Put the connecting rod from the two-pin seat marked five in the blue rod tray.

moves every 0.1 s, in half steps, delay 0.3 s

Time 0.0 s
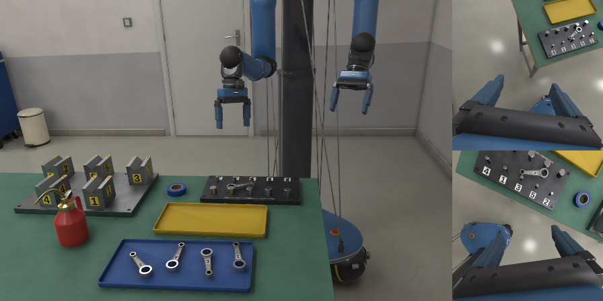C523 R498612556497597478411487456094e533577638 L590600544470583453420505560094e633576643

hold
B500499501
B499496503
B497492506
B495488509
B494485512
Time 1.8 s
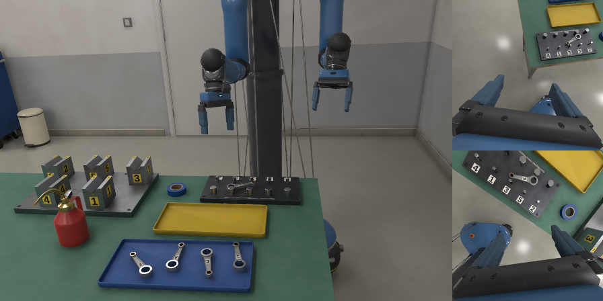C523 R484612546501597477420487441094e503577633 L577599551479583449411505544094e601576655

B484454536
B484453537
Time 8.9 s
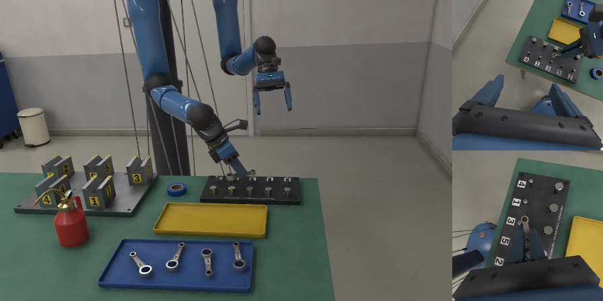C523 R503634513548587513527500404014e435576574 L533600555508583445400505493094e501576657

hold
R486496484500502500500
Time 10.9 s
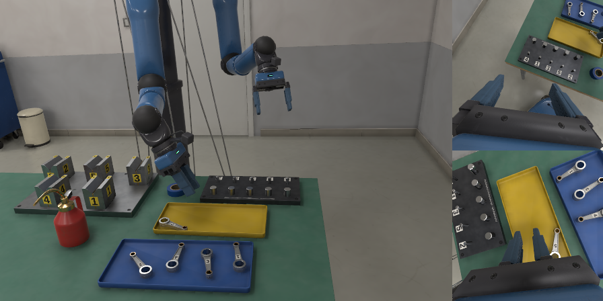C523 R466630479545588484467500406024e431576568 L533600555508583445400505493094e501576657

R467504476498518498500
R484504488
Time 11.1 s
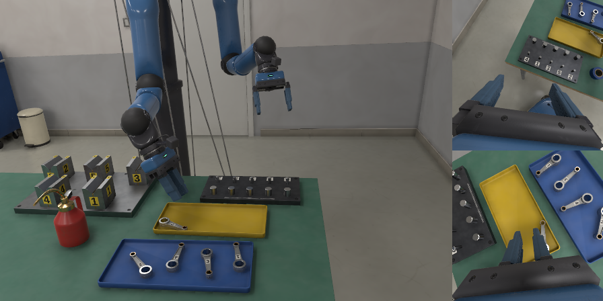C523 R458630473544587478454500411024e430575566 L533600555508583445400505493094e501576657

hold
hold
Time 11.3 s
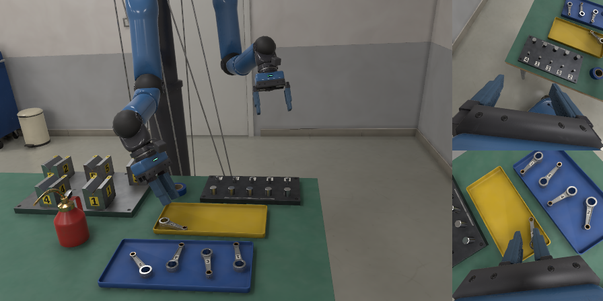C523 R453631469542587473446500416024e429575565 L533600555508583445400505493094e501576657

hold
hold
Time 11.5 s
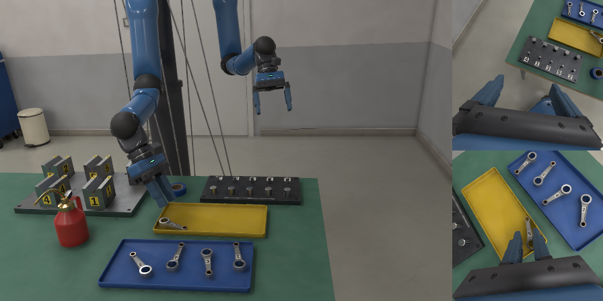C523 R452631468542586472444500417024e428575565 L533600555508583445400505493094e501576657

hold
hold
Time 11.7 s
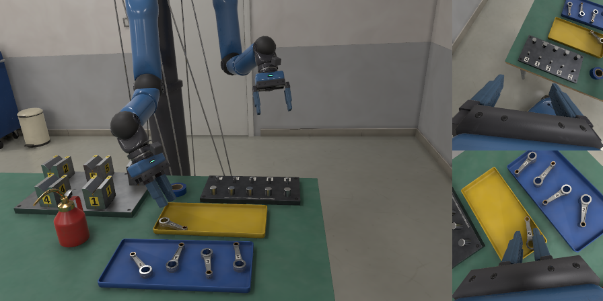C523 R452631468542586472445500417024e428575565 L533600555508583445400505493094e501576657

R504516498
R507534495
R509546493
R505550493
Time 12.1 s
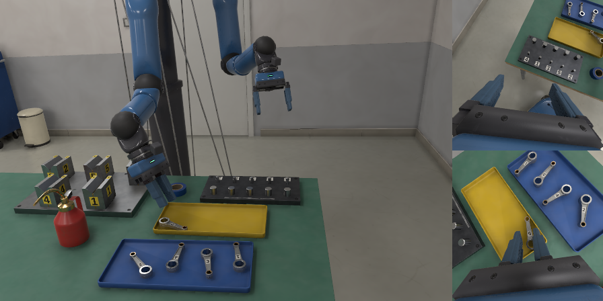C523 R452631468542586472445500417024e428575565 L533600555508583445400505493094e501576657

R502544498502500500500
R500534500
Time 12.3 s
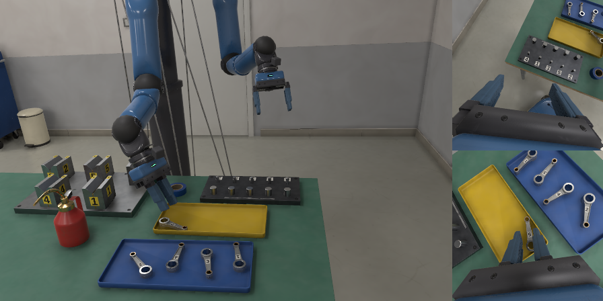C523 R453635468542586472445500417024e429575564 L533600555508583445400505493094e501576657

R500524500
R500516502
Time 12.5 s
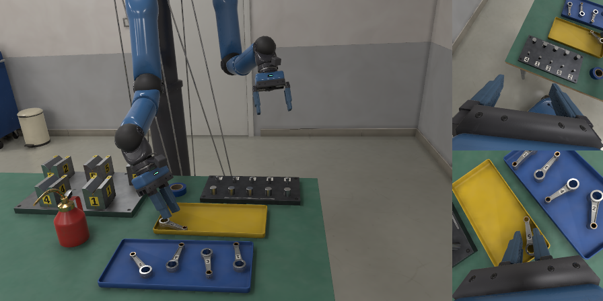C523 R453641467542587472445500417024e429574562 L533600555508583445400505493094e501576657

R500508502
R500502500
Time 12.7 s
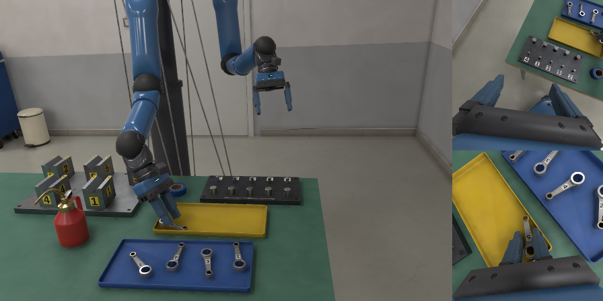C523 R453645467542587473445501417024e429574560 L533600555508583445400505493094e501576657

hold
hold
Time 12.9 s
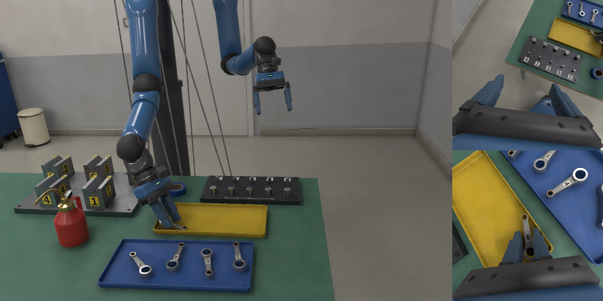C523 R453647467542587473445501417024e429574560 L533600555508583445400505493094e501576657

R500500500498500500476
hold
hold
